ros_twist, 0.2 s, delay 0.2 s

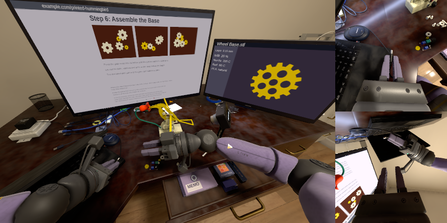R 380 -18 137, 26 94 -21, -96 27 6, 19. L 400 97 69, 71 -38 -59, -58 -80 -17, 7. Head -15 34. Camera 154 -23 423, 80 -21 -56, -26 -97 0

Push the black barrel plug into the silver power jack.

right_twist: {linear: {x: 0.047, y: -0.106, z: -0.085}, angular: {x: 0.47, y: 0.49, z: -0.92}}
right_gripper: {position: 0.019}
left_twist: {linear: {x: -0.003, y: 0.002, z: -0.005}, angular: {x: -0.01, y: 0.06, z: 0.03}}
left_gripper: {position: 0.000}
head: {pan: 0.00, tilt: 0.00}
